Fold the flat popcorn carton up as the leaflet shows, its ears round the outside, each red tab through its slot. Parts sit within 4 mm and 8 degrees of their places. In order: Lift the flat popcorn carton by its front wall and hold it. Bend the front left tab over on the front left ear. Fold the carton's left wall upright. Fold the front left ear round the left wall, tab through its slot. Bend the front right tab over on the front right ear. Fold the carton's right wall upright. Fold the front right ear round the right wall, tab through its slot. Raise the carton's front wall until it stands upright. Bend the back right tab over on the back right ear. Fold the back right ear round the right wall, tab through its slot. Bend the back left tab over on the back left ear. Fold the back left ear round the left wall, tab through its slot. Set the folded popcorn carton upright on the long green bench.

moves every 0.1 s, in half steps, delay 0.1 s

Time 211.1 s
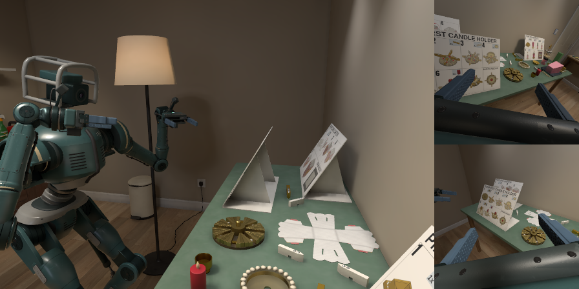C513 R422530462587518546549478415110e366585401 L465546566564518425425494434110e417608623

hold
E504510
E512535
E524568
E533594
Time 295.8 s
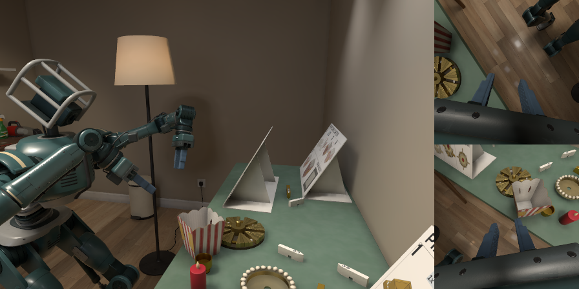C513 R454575439563572528552487416030e375571374 L463579507488594467452523584044e435548588

hold
hold
hold
hold
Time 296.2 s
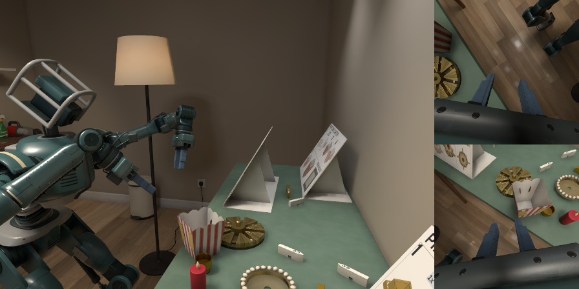C513 R454575439563572528552487416030e375571374 L463579507488594467452523584044e435548588

hold
hold
hold
hold
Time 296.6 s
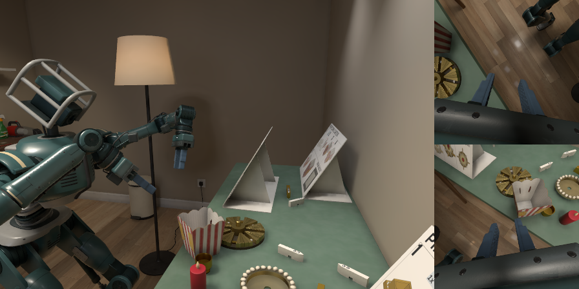C513 R454575439563572528552487416030e375571374 L463579507488594467452523584044e435548588

done
